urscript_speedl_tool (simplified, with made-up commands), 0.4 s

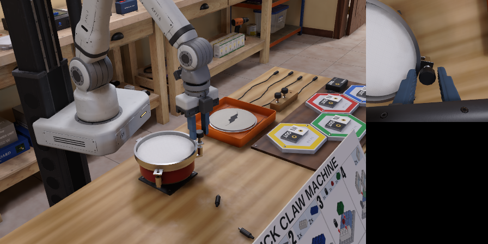R 15 551 943, 1 100 0, 79 -1 61, 32. Base. Camera 673, -3 48 88, 100 5 0

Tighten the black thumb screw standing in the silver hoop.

speedl(in_tool([-0.001, 0.000, 0.001, 0.01, -0.01, -0.01]), a=5)
rq_move(255)
set_base([0.000, 0.000, 0.000])
